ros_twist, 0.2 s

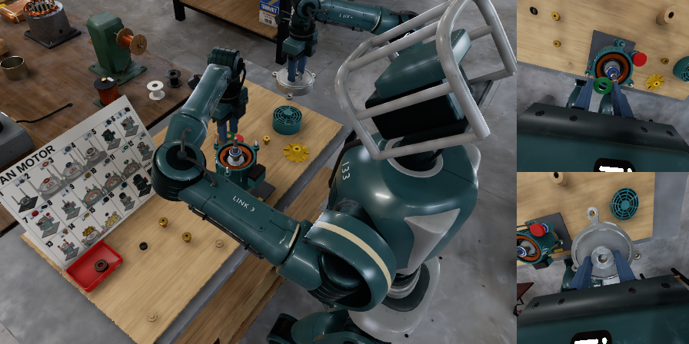R 437 -290 330, 1 0 -100, -1 -100 0, 40. L 460 -1 298, 0 1 -100, 1 -100 -1, 33. Base. Camera -4 547 979, 36 -54 -76, -81 -58 3

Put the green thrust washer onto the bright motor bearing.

right_twist: {linear: {x: 0.000, y: 0.000, z: 0.000}, angular: {x: 0.00, y: 0.00, z: 0.00}}
right_gripper: {position: 0.000}
left_twist: {linear: {x: 0.001, y: -0.104, z: -0.008}, angular: {x: -0.02, y: -0.01, z: -0.10}}
left_gripper: {position: 0.024}
cmd_vel: {linear: {x: 0.000, y: 0.000}, angular: {z: 0.00}}
